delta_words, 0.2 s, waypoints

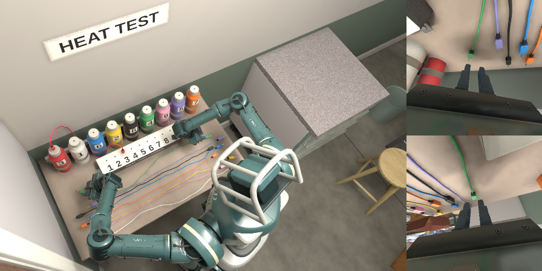R 214 1493 742, 61 75 26, -40 0 92, 19. L -306 1475 419, -60 80 1, -3 -1 -100, 19. Base. Camera 1545, 13 89 44, 99 -15 0

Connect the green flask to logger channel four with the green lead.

R right 0 L right 4 down 12 away 8 tipaway 1 cw 3 tipleft 5
